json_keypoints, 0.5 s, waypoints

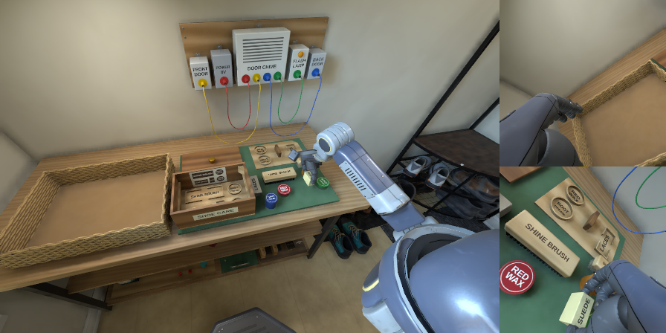R 485 -365 79, -22 -12 -97, 97 -9 -21, 25, tips 15 18 124, 15 74 125, 6 43 67, -10 40 59, -21 40 53. L 470 387 375, 0 0 -100, -100 0 0, 96, tips 15 12 123, 21 -106 124, 4 -106 125, -13 -107 122, -28 -104 102. Base. Head -17 46. Camera 110 -24 607, 66 -20 -72, -29 -96 0
{"right": {"points": [511.1, -350.4, 195.4, 463.1, -362.7, 83.8, 507.1, -367.0, 74.5], "thumb": [14.9, 18.5, 124.1], "index": [14.7, 73.9, 124.9], "middle": [6.4, 43.5, 66.5], "ring": [-9.5, 40.2, 58.9], "little": [-21.2, 40.1, 53.4]}, "left": {"points": [470.1, 386.8, 494.7, 411.9, 386.8, 374.9, 527.9, 386.8, 374.6], "thumb": [15.1, 12.0, 123.1], "index": [21.1, -105.7, 124.2], "middle": [4.0, -106.2, 125.3], "ring": [-12.5, -106.9, 121.5], "little": [-28.1, -104.4, 102.2]}, "base": [0.0, 0.0, 0.000], "head": [-0.295, 0.803]}

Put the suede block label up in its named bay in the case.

{"right": {"points": [513.1, -244.4, 250.7, 472.0, -256.9, 137.6, 501.9, -260.4, 131.3], "thumb": [15.8, 30.1, 122.3], "index": [16.0, 63.2, 123.1], "middle": [6.4, 44.5, 63.5], "ring": [-10.5, 41.7, 56.8], "little": [-21.2, 41.1, 51.4]}, "left": {"points": [470.1, 387.3, 494.6, 411.8, 387.3, 374.7, 527.8, 387.2, 374.4]}}
